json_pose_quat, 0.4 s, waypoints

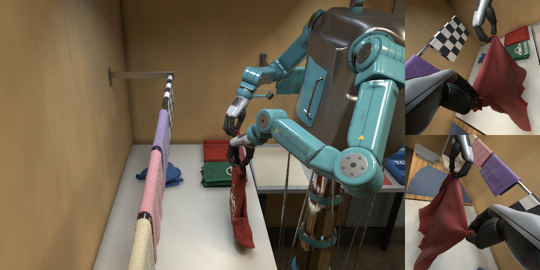R 342 -107 374, 0 0 -100, 74 68 0, 0, tips 14 44 122, 21 57 125, 4 56 124. L 341 134 375, 0 0 -100, -75 66 0, 0, tips 15 -44 122, 20 -57 125, 5 -56 124. Base. Camera 467 1136 986, 0 -89 -45, -100 0 0
{"right": {"position": [0.342, -0.107, 0.374], "rotation": [0.002, 0.402, 0.916, 0.002], "gripper": 0.000, "thumb": [0.014, 0.044, 0.122], "index": [0.021, 0.057, 0.125], "middle": [0.004, 0.056, 0.124]}, "left": {"position": [0.341, 0.134, 0.375], "rotation": [0.002, -0.410, 0.912, 0.001], "gripper": 0.000, "thumb": [0.015, -0.044, 0.122], "index": [0.020, -0.057, 0.125], "middle": [0.005, -0.056, 0.124]}, "base": [0.000, 0.000, 0.000]}

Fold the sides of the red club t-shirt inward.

{"right": {"position": [0.390, -0.107, 0.339], "rotation": [0.016, 0.427, 0.903, 0.033], "thumb": [0.017, 0.062, 0.114], "index": [0.020, 0.043, 0.119], "middle": [0.004, 0.052, 0.123]}, "left": {"position": [0.389, 0.135, 0.339], "rotation": [0.018, -0.435, 0.900, -0.028], "thumb": [0.018, -0.060, 0.115], "index": [0.020, -0.044, 0.120], "middle": [0.005, -0.051, 0.122]}}
